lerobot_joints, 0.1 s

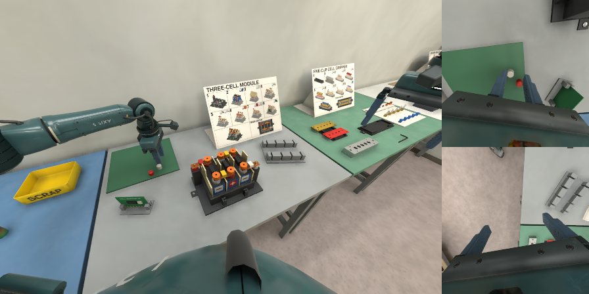R joints 121 63 -102 89 -77 106 -108, 451 -387 298, -1 -1 -100, 71 70 -1, 110. L joints 85 52 -93 88 -92 83 -42, 507 295 82, 0 -1 -100, -98 -19 0, 34. Torso joints 417. Base. Camera 113 8 503, 75 8 -66, 10 -99 0
{"right_j1.pos": 120.7, "right_j2.pos": 63.3, "right_j3.pos": -101.7, "right_j4.pos": 89.5, "right_j5.pos": -76.5, "right_j6.pos": 106.4, "right_j7.pos": -107.9, "right_grip.pos": 100, "left_j1.pos": 85.3, "left_j2.pos": 51.7, "left_j3.pos": -92.6, "left_j4.pos": 88.5, "left_j5.pos": -92.4, "left_j6.pos": 83.3, "left_j7.pos": -42.1, "left_grip.pos": 31, "t1.pos": 417.1, "forward.pos": 0.0, "left.pos": 0.0, "turn_left.pos": 0.0}

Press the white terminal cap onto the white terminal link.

{"right_j1.pos": 120.7, "right_j2.pos": 63.3, "right_j3.pos": -101.8, "right_j4.pos": 89.5, "right_j5.pos": -76.5, "right_j6.pos": 106.4, "right_j7.pos": -107.9, "right_grip.pos": 100, "left_j1.pos": 82.4, "left_j2.pos": 52.7, "left_j3.pos": -93.0, "left_j4.pos": 85.3, "left_j5.pos": -93.6, "left_j6.pos": 80.3, "left_j7.pos": -34.0, "left_grip.pos": 31, "t1.pos": 417.2, "forward.pos": 0.1, "left.pos": 0.0, "turn_left.pos": 0.0}
